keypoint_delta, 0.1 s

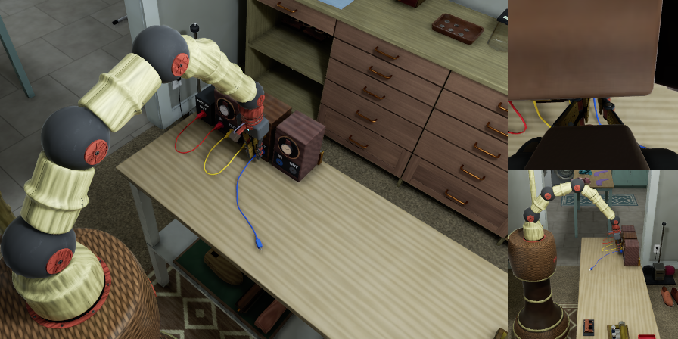R 49 1068 993, 11 99 12, 76 0 -64, 13. Base. Camera 1127, 3 76 65, 100 -4 0

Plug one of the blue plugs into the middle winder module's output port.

R510495514518498502500497517
